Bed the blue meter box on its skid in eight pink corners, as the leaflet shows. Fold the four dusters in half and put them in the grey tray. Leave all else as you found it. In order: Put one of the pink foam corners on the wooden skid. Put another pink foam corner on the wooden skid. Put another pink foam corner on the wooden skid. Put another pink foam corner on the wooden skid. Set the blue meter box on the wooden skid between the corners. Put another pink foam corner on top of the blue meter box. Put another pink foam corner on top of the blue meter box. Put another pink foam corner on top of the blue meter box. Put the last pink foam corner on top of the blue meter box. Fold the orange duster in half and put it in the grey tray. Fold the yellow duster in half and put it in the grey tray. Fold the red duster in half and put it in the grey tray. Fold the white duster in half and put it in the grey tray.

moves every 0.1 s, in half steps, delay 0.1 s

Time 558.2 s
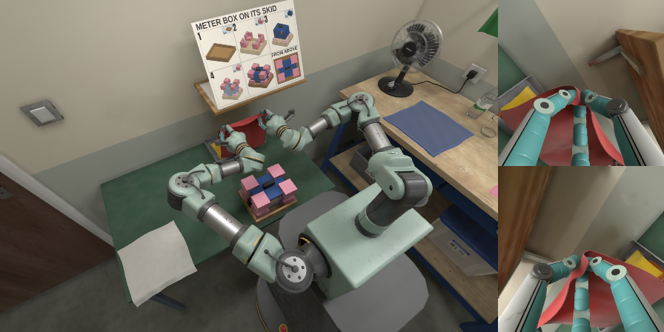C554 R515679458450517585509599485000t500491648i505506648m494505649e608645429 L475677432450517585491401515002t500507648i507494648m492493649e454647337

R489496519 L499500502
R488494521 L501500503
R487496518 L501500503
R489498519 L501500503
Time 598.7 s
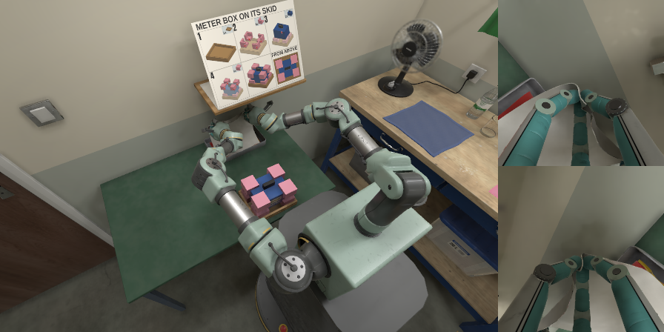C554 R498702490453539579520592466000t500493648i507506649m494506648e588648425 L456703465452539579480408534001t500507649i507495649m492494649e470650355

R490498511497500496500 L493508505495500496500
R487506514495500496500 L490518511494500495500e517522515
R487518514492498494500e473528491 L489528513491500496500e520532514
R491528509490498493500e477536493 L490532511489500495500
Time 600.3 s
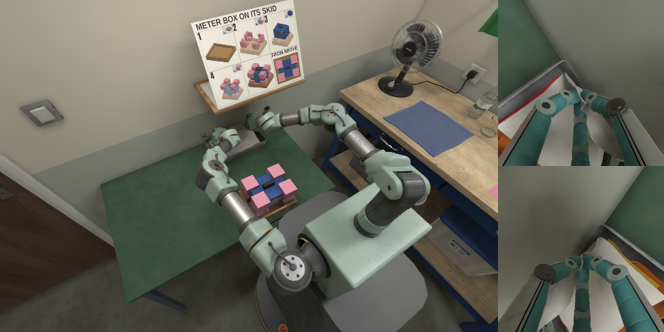C554 R500718484460565565534576445000t500493648i507506649m494506648e586653424 L458719460461564566467423555001t500507649i506495648m492494649e471654356

R519518465490500493500 L518516467490500493500
R518520467490500493500 L516518468490500493500
R518522467492500494500 L517520470489500495500
R519524471492500494500 L516522472489500495500
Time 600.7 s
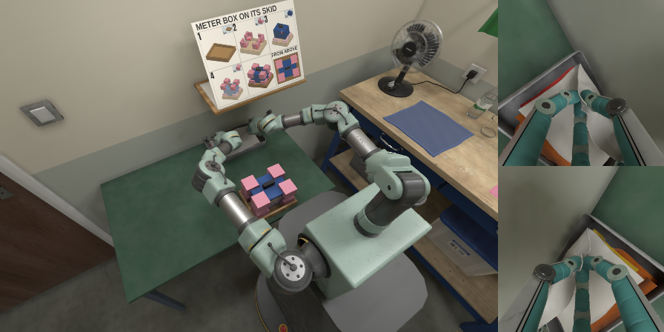C554 R503722478463570561536572440000t500493649i507506649m494506648e588652425 L461723454463570562464428560001t500507649i506495648m492494649e469653354

R518526473489500495500 L514524476489500495500
R514528476489500495500 L513526478490500493500
R511524478491500496500 L510524480491500496500
R508518484 L507516486495500497500
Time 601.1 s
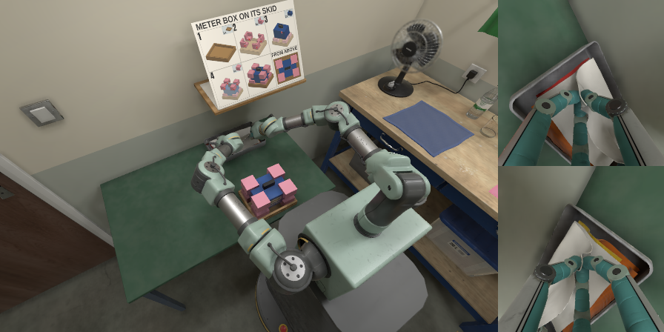C554 R506728474466575557539567436000t500493649i507506649m494506648e589653426 L463728451466575557461433564001t500507649i506495648m492494649e469654354

R505510489497500496500 L505508489496500498500
L504502493
hold
hold
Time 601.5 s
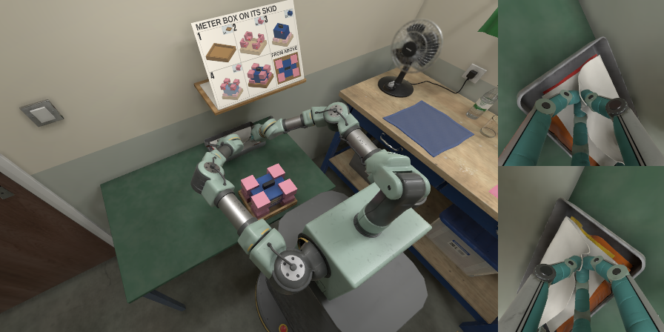C554 R506730473467576556540565435000t500493649i507506649m494506648e588654425 L464730450467576556461435565000t500507649i506495648m492494649e469655354

hold
R502496496 L503496495
R504494493 L505494489
R506494492 L507492486
R506492492t500512494 L509492487t500487493m514509491
Rt500506496i492493494m506494495 Lt500493495i493506494m509506493
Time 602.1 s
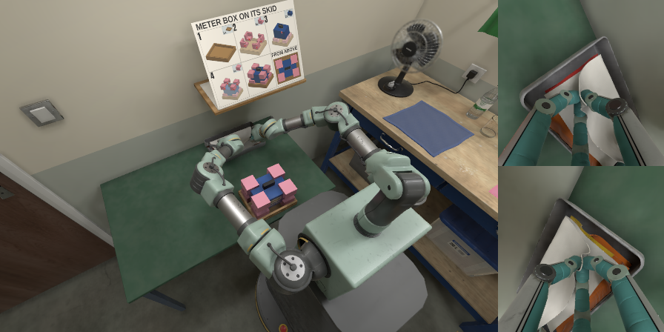C554 R507729473467576556540565435000t500493649i507506649m494506648e589653426 L464729448466576556461435565000t500507649i506495648m492494649e468654353

Rt500495498i503499497m496500498 L504496495t500504497i503500497m498500496
R502498496t500488498i510503498m489504499 Lt500512498i510495499m491496498
Rt500488499i511505499m488505500 Lt500512499i511495500m490495499
Lt500510500i510495501
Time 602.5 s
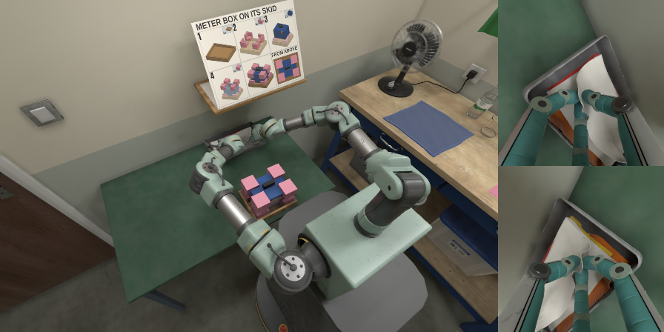C554 R507729472467576556539565435011t500485647i511506646m489507646e589653426 L465729448466576556461435565011t500514646i511493646m488493646e467654353

Rt500497500 Lt500504500i505498500m496498500
Ri501501500m499501500 Lt500501500i501499500
Rt500499500i501500500m499500500 L502496496i501499500m499500500
R503494495 L504492493
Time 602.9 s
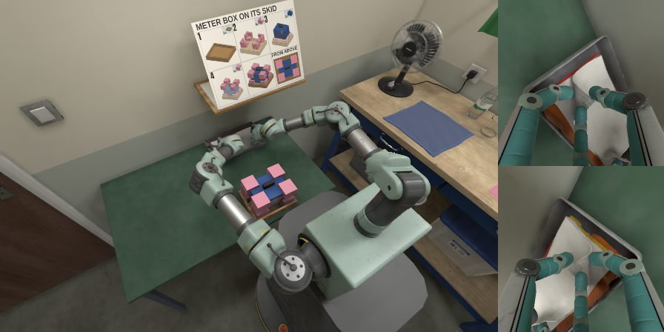C554 R507729472467576556540565435025t500480647i518510646m482510647e589653426 L465729448467576556461435565025t500521646i518490647m482490646e467654353

R507488490t500497500i503502500m497501500 L505488489t500503500i503498500m497498500
R511478483 L511478483
R516468477t500497500i503502500m497502500 L514470476t500504500i503498500m496498500
R522458468t500496500i504502500m496503500 L518458464t500504500i504498500m496498500
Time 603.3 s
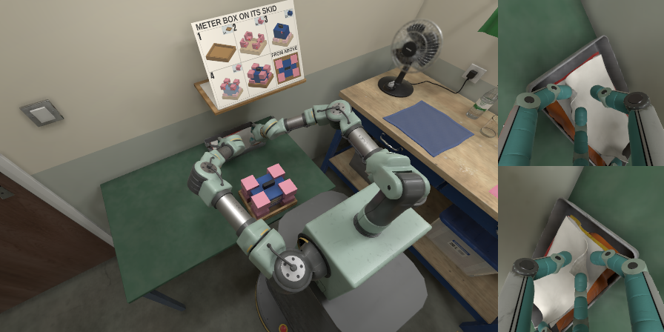C554 R508726470467576556540565435031t500477647i520512647m480511647e591650426 L466726446467576556461435565031t500524647i520488647m480488646e466651351

R531448464498500499500t500496500 L517450455498500499500t500504500i504498500m496498500
R539438457495500497500t500494500i506503500m494503500 L520438445496500498500t500506500i506497500m495497500
R546430456493500496500t500497500i503502500m497502500e539438501 L520432436493500496500t500504500i504498500
R550426453493500496500t500493500i506504500m493504500e541432498 L522428433493500496500t500507500i506497500m494496500
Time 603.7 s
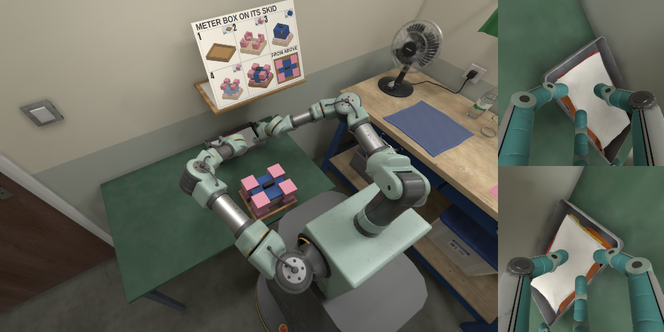C554 R515716463467577554540563434042t500471647i525514647m475514647e598640427 L469716437467577555460436566043t500530647i526485647m475485646e462641346

R553426455493500496500t500496500i503502500m497502500e545432495 L518426431493500496500t500504500i503498500m496498500
R555428456493502496500t500492500i507504500m493504500 L516428430493500496500t500507500i507496500m493496500
R558428459493502496500t500497500i503502500m497502500 L512428430493500496500t500503500i504498500m497498500
R561430465495500497500t500493500i507504500m493504500 L501432429t500507500i506496500m494496500
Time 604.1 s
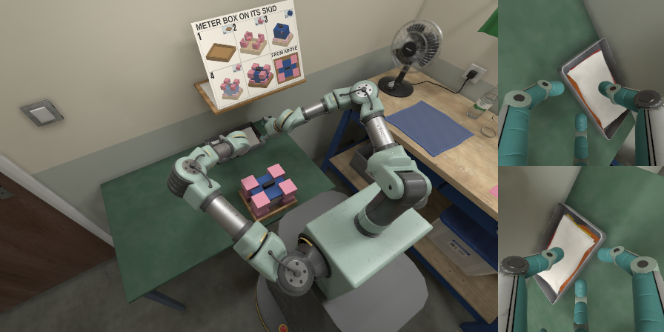C554 R524703455469580551541560431056t500464647i531518647m469518647e607628426 L472703424469580552459440569057t500537647i532482647m468482646e458629337

R568432475t500497500i503502500m497502500 L489432428496500498500t500504500i503498500m497498500
R571436481t500493500i506504500m494503500 L484436428t500506500i506497500m494497500e480452432
R571438483498500499500t500497500i503502500m497502500 L481438429498500499500t500503500i503498500m497498500
R565444485t500494500i505503500m495503500 L484444437498500499500t500505500i505497500m495497500
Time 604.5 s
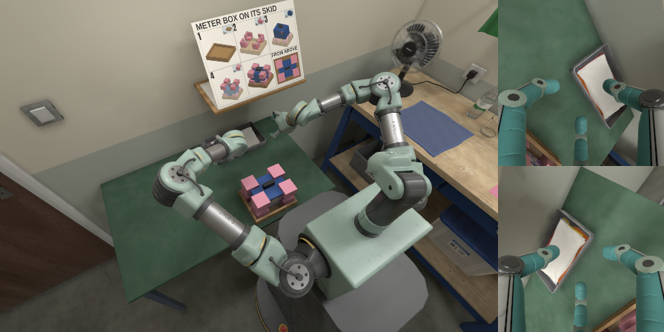C554 R537692451469581550541559431068t500458647i536521647m464521647e621620424 L470692411470581551459441569068t500542647i537479647m464479646e455620324

R558450486t500497500m497502500 L485450444
R547460490499500497500t500496500i504502500m496502500 L487458454498500499500t500504500i504498500m496498500
R538466490t500497500i503502500m497502500 L490466462t500503500
R528474493 L492474471498500499500i502499500m498499500
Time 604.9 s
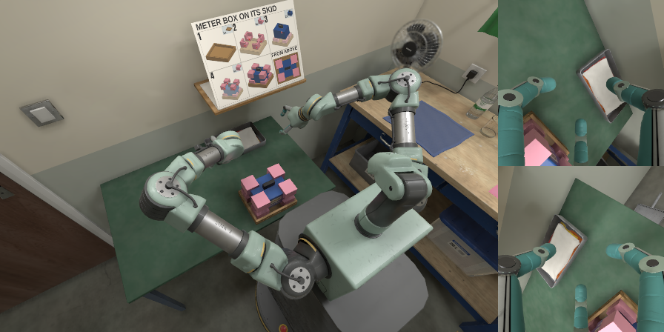C554 R546684450470581549542558430077t500453647i540523647m460523647e631615421 L467684403470581550458442570077t500547647i540477647m460477646e452615314

R521480494 L494482479
Ri501500500 L497488488
R506494496
hold
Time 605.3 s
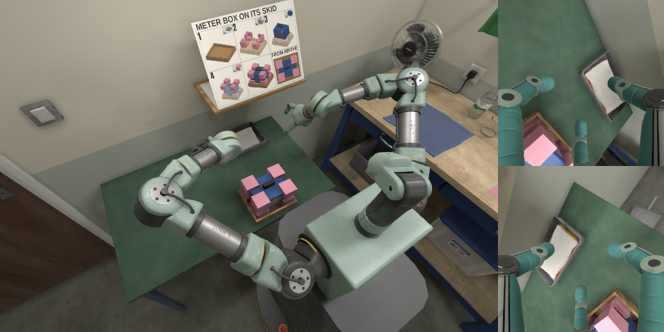C554 R548682449470582549542558430079t500452647i541524647m459524647e634614420 L467682400471582549458442570079t500548647i541476647m459476646e452614311

hold
hold
hold
hold
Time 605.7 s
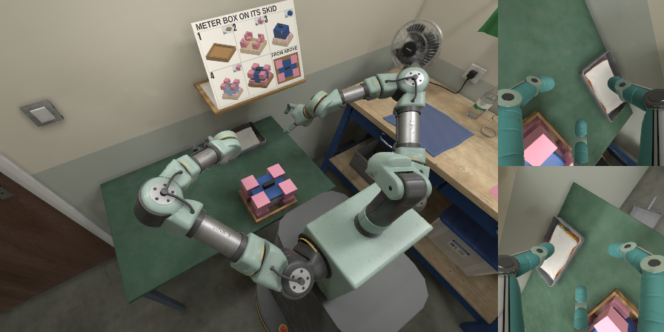C554 R548682449470582549542558430079t500452647i541524647m459524647e634614420 L467682400470582549458442570079t500548647i541476647m459476646e452614311

hold
hold
hold
hold
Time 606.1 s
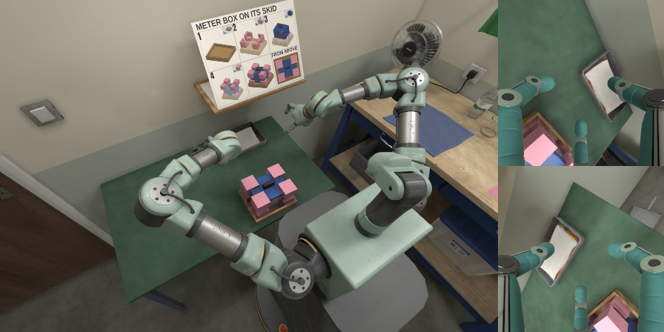C554 R548682449470582549542558430079t500452647i541524647m459524647e634614420 L467682400470582549458442570079t500548647i541476647m459476646e452614311

done
